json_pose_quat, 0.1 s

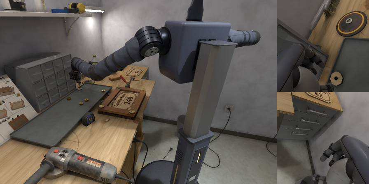R 453 -430 164, 0 0 -100, 98 19 0, 18, tips 15 24 125, 15 69 126, 6 44 74, -9 40 66, -21 39 60. L 668 501 88, 0 0 -100, -99 -17 0, 23, tips 15 -20 124, 15 -73 125, 7 -43 74, -10 -40 66, -22 -39 60. Base. Camera -552 576 586, 80 -40 -45, -43 -90 4
{"right": {"position": [0.453, -0.430, 0.164], "rotation": [0.000, -0.635, -0.773, -0.001], "gripper": 0.018, "thumb": [0.015, 0.024, 0.125], "index": [0.015, 0.069, 0.126], "middle": [0.006, 0.044, 0.074], "ring": [-0.009, 0.040, 0.066], "little": [-0.021, 0.039, 0.060]}, "left": {"position": [0.668, 0.501, 0.088], "rotation": [0.001, -0.764, 0.646, -0.001], "gripper": 0.023, "thumb": [0.015, -0.020, 0.124], "index": [0.015, -0.073, 0.125], "middle": [0.007, -0.043, 0.074], "ring": [-0.010, -0.040, 0.066], "little": [-0.022, -0.039, 0.060]}, "base": [0.000, 0.000, 0.000]}

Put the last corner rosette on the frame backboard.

{"right": {"position": [0.453, -0.430, 0.163], "thumb": [0.015, 0.025, 0.125], "middle": [0.006, 0.044, 0.075], "little": [-0.021, 0.039, 0.059]}, "left": {"position": [0.668, 0.500, 0.082], "gripper": 0.021, "thumb": [0.015, -0.022, 0.124], "index": [0.015, -0.071, 0.125], "middle": [0.007, -0.044, 0.074], "little": [-0.021, -0.039, 0.059]}}
